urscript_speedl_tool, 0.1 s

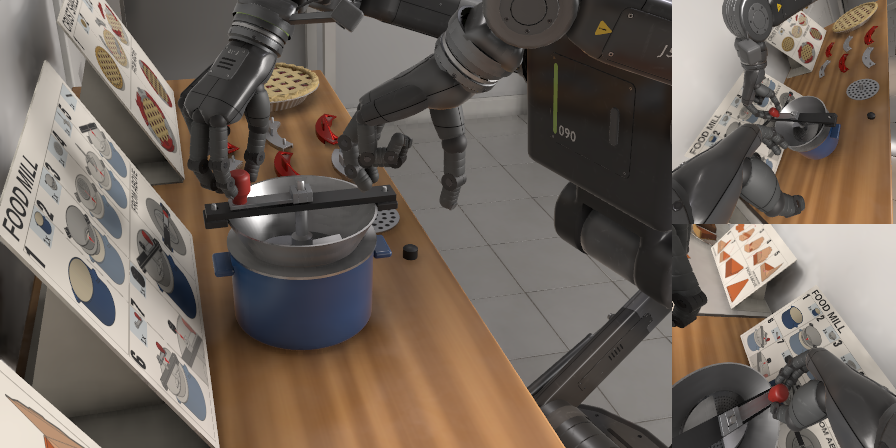R -106 371 769, 1 100 0, -62 1 -78, 22, tips 15 27 125, 24 65 126, 6 64 125, -10 43 56, -22 42 51. L 66 330 671, 0 100 -1, 85 0 -52, 68, tips 15 -4 125, 24 -89 125, 6 -86 125, -10 -40 66, -21 -40 60. Base. Camera 556, 0 49 87, 100 0 0

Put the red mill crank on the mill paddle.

speedl(in_tool([-0.006, -0.011, -0.101, 0.00, 0.00, 0.00]), a=5) # right
rq_move(163) # right
set_thumb([0.000, -0.018, 0.000]) # right
set_index([0.000, 0.025, 0.000]) # right
set_middle([0.000, 0.030, 0.000]) # right
set_ring([0.000, -0.006, 0.016]) # right
set_little([-0.002, -0.010, 0.015]) # right
speedl(in_tool([0.208, -0.099, 0.040, 0.02, 0.02, 0.23]), a=5) # left
rq_move(123) # left
set_thumb([0.000, -0.050, 0.001]) # left
set_index([0.002, 0.032, -0.001]) # left
set_middle([0.000, 0.030, 0.000]) # left
set_ring([0.000, 0.000, 0.000]) # left
set_little([0.000, 0.000, 0.000]) # left
set_base([0.000, 0.000, 0.00])
